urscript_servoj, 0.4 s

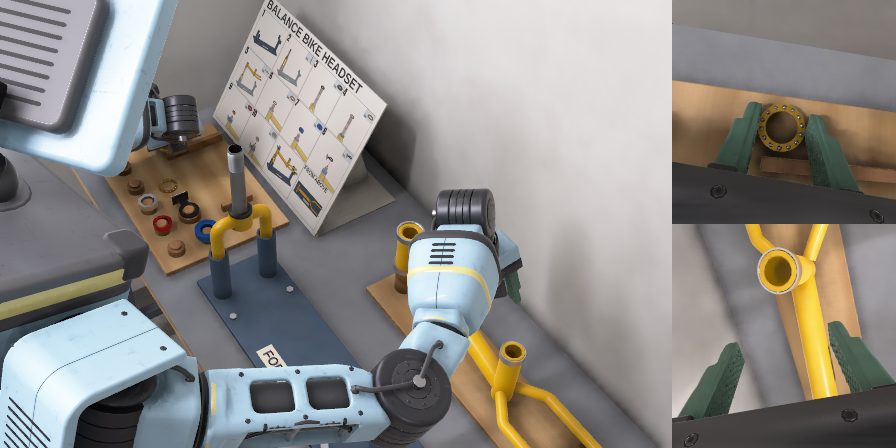R joints 93 37 -65 71 -128 93 -43, 644 -363 187, 18 -26 -95, -92 30 -26, 71. L joints 82 31 -74 53 -151 77 104, 639 439 35, 22 59 -78, 94 -33 1, 38. Torso joints 426. Base. Camera -160 -758 1276, 51 46 -73, 68 -73 2
servoj([1.6308, 0.6540, -1.1420, 1.2360, -2.2290, 1.6169, -0.7432]) # right
rq_move(90) # right
servoj([1.4290, 0.5378, -1.2952, 0.9247, -2.6426, 1.3431, 1.8102]) # left
rq_move(167) # left
set_torso([0.426])
set_base([0.000, 0.000, 0.0000])

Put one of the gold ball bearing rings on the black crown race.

servoj([1.6286, 0.6531, -1.1428, 1.2332, -2.2294, 1.6146, -0.7436]) # right
servoj([1.5259, 0.7172, -1.3075, 1.3115, -2.5138, 1.4903, 1.6925]) # left
rq_move(252) # left
set_torso([0.427])
set_base([0.000, 0.000, -0.0002])
